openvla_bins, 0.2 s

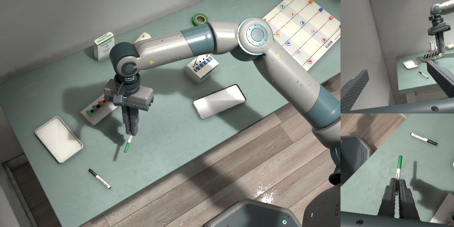R -116 49 1099, -1 72 70, -94 -24 23, 8. L -119 429 791, -53 -76 37, 84 -40 37, 128. Camera 1133, 15 -42 -89

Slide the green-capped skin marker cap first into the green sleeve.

122 122 126 115 161 168 0 128 128 128 128 128 128 255
